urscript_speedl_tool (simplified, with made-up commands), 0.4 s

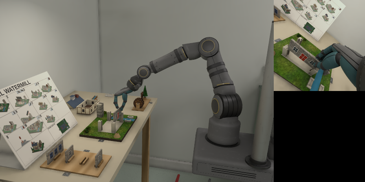R -78 472 1217, -6 98 -17, -97 -1 26, 0, tips 12 33 105, 20 45 105, 5 46 105. Base. Camera 566, 0 30 95, 100 -1 0

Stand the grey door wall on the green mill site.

speedl(in_tool([-0.008, -0.001, 0.041, 0.00, -0.02, 0.00]), a=5)
rq_move(255)
set_thumb([0.000, 0.000, 0.000])
set_index([0.000, 0.000, 0.000])
set_middle([0.000, 0.000, 0.000])
set_base([0.000, 0.000, 0.000])
